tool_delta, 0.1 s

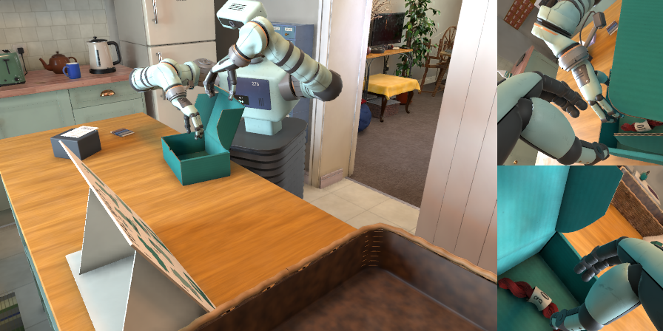R -179 394 1122, 6 100 4, 60 0 -80, 51, tips 12 8 105, 18 71 106, 4 71 106. L -82 260 1064, -10 99 2, 92 10 -39, 44, tips 13 -11 105, 18 -67 105, 4 -68 105. Base. Camera 522, -1 41 91, 100 1 0

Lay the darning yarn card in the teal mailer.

R493455494499500513530t500485499i500515499m500515499 L500499500500500500501t500500500i500500500m500500500 B500500500
